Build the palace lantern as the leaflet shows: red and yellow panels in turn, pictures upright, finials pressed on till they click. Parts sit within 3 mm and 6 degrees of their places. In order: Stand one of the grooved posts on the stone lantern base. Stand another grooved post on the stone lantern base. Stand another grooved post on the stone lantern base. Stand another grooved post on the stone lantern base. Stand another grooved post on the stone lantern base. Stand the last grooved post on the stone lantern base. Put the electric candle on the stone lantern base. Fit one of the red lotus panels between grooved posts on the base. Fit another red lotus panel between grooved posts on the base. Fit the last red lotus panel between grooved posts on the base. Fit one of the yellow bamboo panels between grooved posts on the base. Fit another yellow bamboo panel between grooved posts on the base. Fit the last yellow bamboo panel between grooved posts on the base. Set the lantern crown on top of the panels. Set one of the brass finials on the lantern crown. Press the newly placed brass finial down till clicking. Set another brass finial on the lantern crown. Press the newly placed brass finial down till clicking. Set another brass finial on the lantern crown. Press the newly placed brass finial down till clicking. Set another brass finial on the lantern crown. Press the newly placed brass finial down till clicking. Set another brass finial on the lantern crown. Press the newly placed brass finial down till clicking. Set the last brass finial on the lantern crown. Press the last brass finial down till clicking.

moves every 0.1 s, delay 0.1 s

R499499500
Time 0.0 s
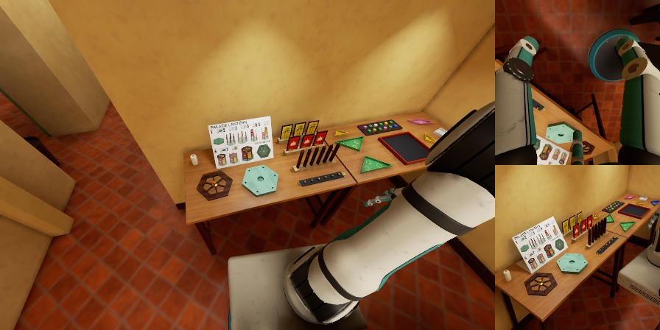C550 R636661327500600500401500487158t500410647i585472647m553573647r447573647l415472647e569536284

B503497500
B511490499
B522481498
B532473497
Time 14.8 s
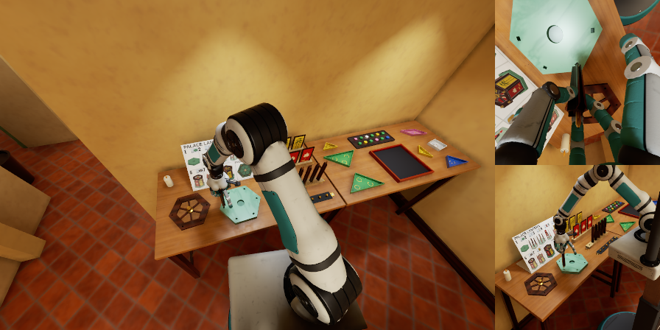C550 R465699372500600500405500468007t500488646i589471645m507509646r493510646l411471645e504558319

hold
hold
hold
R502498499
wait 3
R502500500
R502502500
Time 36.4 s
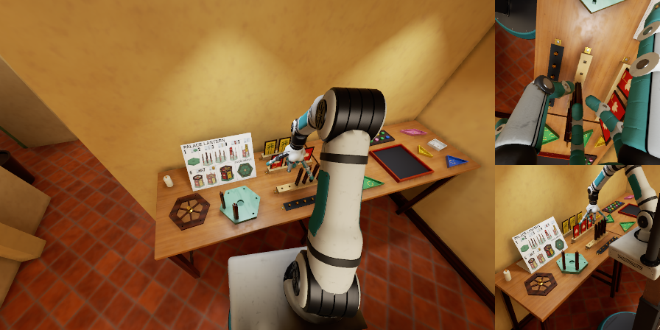C550 R556682401500600499546501589026t500479646i611464631m512517647r488517646l388464629e548552324

R530499517501535500500
R533500519500535500500
R532506518500532500500
R527517515501526499500
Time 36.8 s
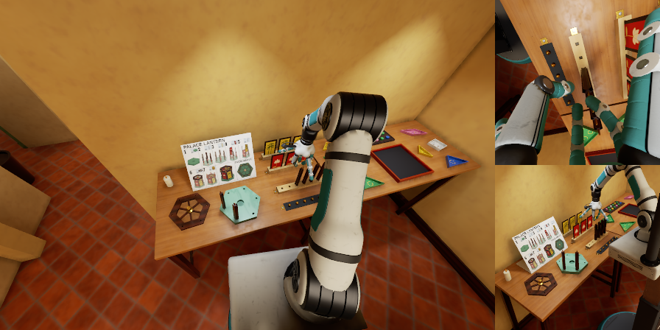C550 R569682409499600499585501553026t500479646i611463631m512517647r488517646l388464629e554557329

R519529510501517499500
R509539505500507500500
R502542500500502500500
R500536499
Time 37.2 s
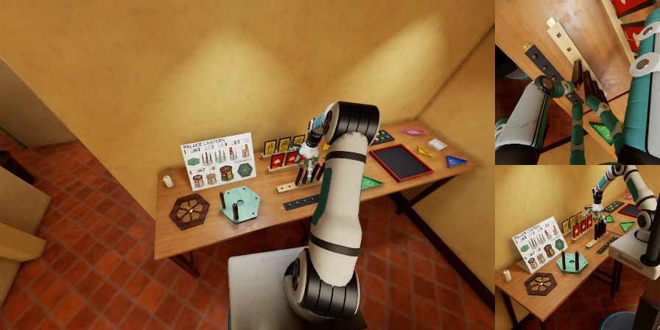C550 R577694414499600499596501528026t500479646i611464631m512517647r488517646l388464630e559568337

R500526499
R500518499
R500511498
R499505498
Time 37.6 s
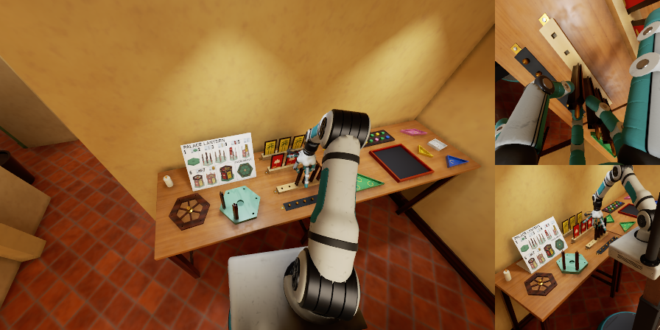C550 R577707414499600499596501528026t500479646i611464631m512517647r488517646l388464630e560575341

hold
R500499499
hold
Rt500502500m498497500r502498500
Rt500504500m497496500r503496500
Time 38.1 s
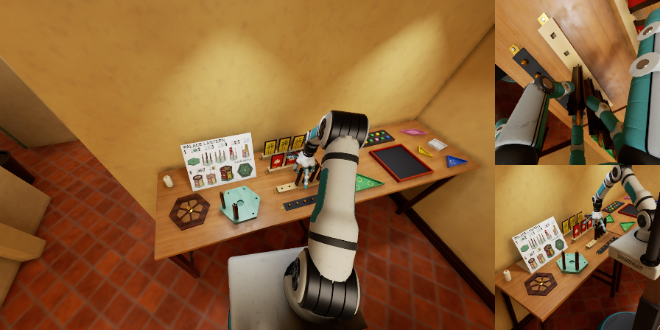C550 R577708414499600500596501528026t500479646i611464631m512517647r488517646l388464630e560576341

Rt500504500m497495500
Rt500504500m497495500r503496500
Rt500504500m497495499r503496500
Rt500504500m496495499r503496500
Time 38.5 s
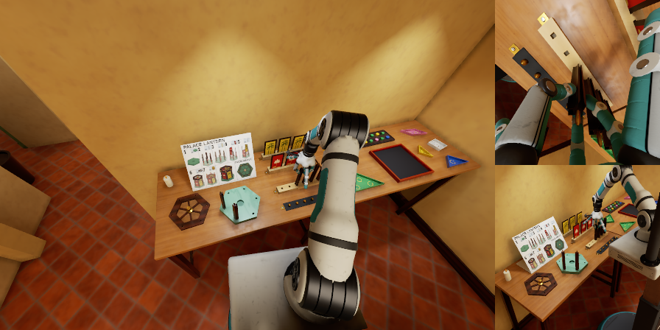C550 R577708414499600500596501528016t500483646i611463631m509512647r491513647l388464630e560576341

Rt500504500m496495500r503496500
Rt500499500m500500499r503495500
Rt500508495i500500499m495494495r505494495l501500501
Rt500517489i498501502m490487490r509488490l506502505
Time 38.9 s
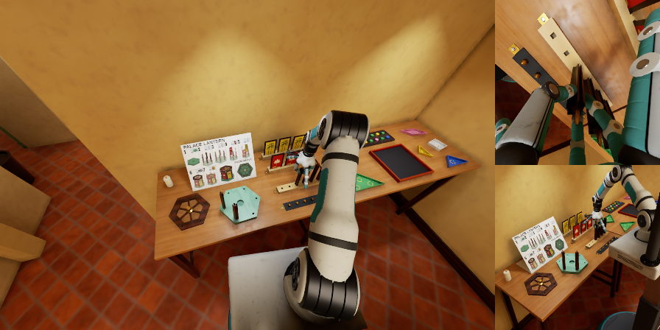C550 R577708414499600500596501528010t500485647i611463630m507510648r493510648l388464630e560576341

Rt500525483i495502504m487482486r513483485
Rt500523484i494502505l506502505
Ri494502505l506502505
Rt500522485i497501503l506502505
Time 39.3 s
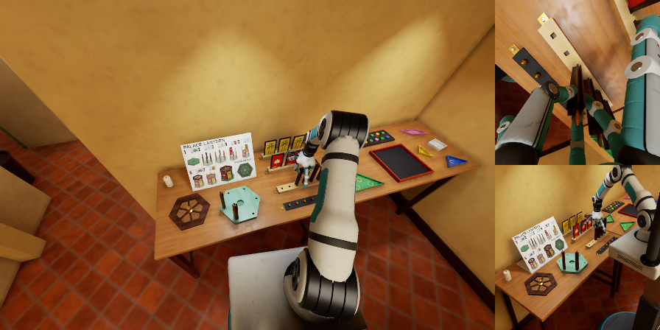C550 R577708414499600500596501528007t500487646i604466637m506509646r493509646l393465634e560576341

Ri498501501l506502504
Rl506502504
Ri497501502m488483486l506502504
Ri495502503l507502504
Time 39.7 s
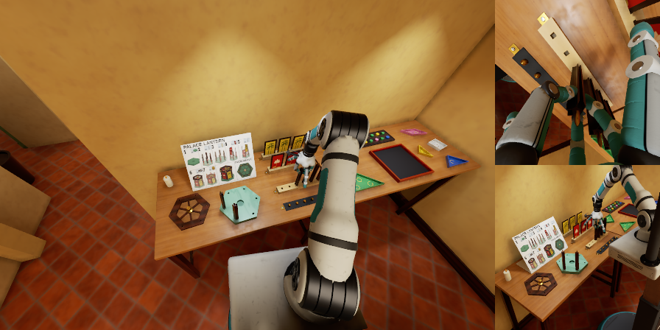C550 R577708414499600500596501528007t500487646i600468640m506509646r493509646l401468640e560576341

hold
R499499499
Ri496501502l503501501
hold
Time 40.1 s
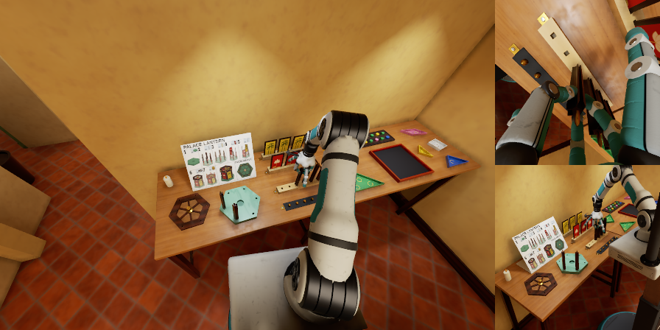C550 R577708414499600500596501528007t500487646i595469642m506509646r493509646l407470643e560576341

Ri496501502l503501501
hold
R500498499
R500492499i498501501r513484486
R500485499
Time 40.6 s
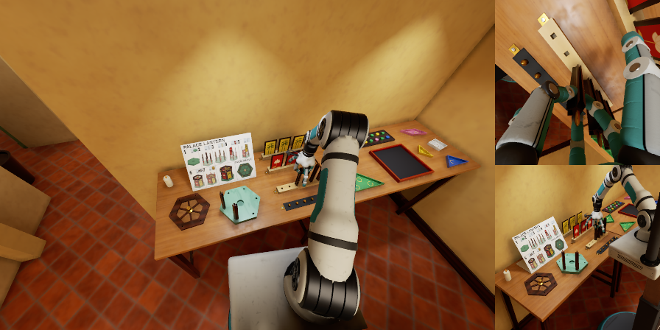C550 R577708414499600500596501528007t500487646i591470644m506509646r493509646l410471645e560576341

R500475499
R498466499500499500500
R490464497500496500500
R479468495500492500500
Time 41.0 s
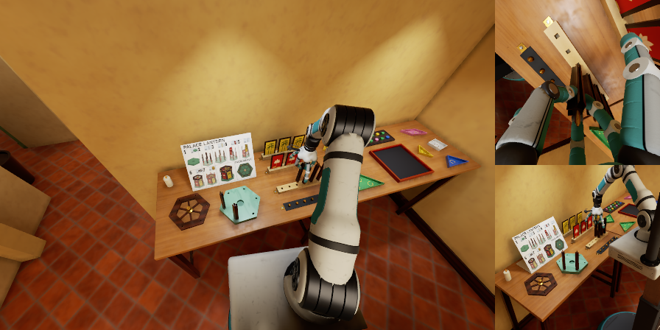C550 R576696414500600500596500529007t500487646i590471645m506509646r493509646l411471645e559570338

R465479494500485500500
R453489492500478500500
R447495491500473500500
R446495491500470500500
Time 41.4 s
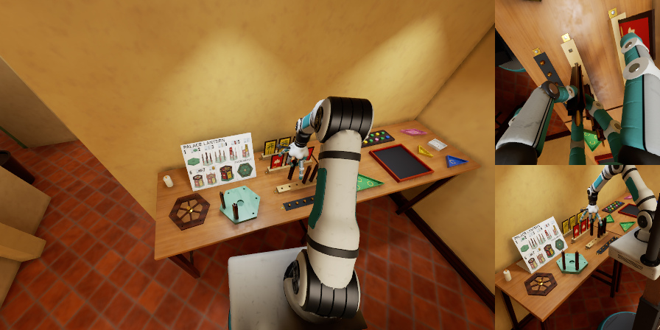C550 R559689411500600500585500553007t500487646i590471645m506509646r493509646l411471645e551561333

R446495490500468501500
R446495490500466501500
R447495491500465500500
R448495491500465500500
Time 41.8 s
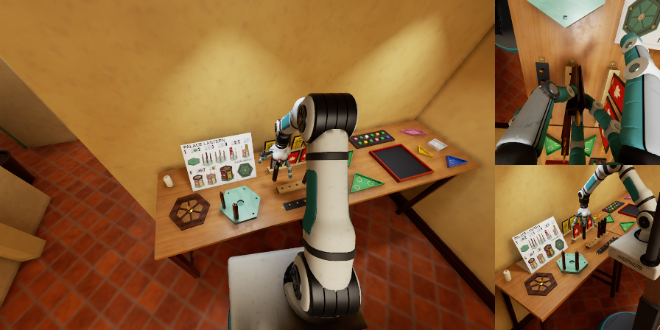C550 R536687407500600500549500587007t500487646i590471645m506509646r493509646l411471645e541557330

R449495491500465501500
R450495491499465501500
R449495491499465500500
R448495491500465500500
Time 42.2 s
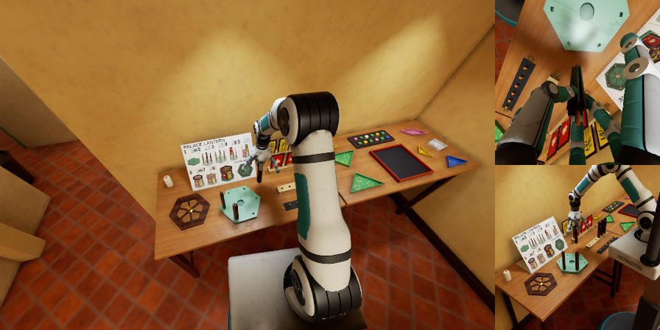C550 R513685404500600499497501600007t500487646i590471645m506509646r493509646l411471645e530556328

R447494491500466501500
R447494491500468501500
R448495491500470501500
R449496491500473501500
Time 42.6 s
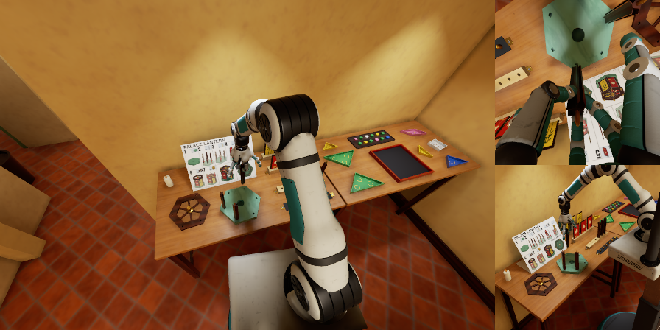C550 R489683400500600500449500586007t500487646i590471645m506509646r493509646l411471645e520557326

R455504491500478501500
R465515493500484500500
R480525496500492500500
R492530498500497501500
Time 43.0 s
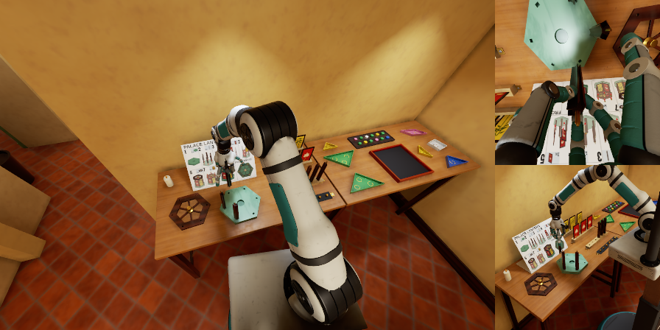C550 R471687397501600499426501567007t500487646i590471645m506509646r493509646l411471645e511561326

R499527499
R501520499
R502511499
hold
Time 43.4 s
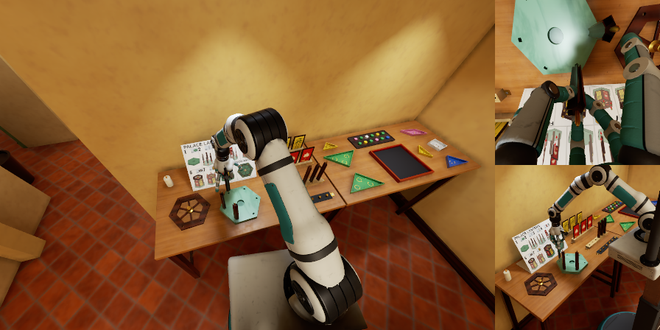C550 R470698396500600499425501566007t500487646i590471645m506509646r493509646l411471645e507568329

R501499499
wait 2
Rt500521486i499500500m488482486r514484485
R502499499
hold
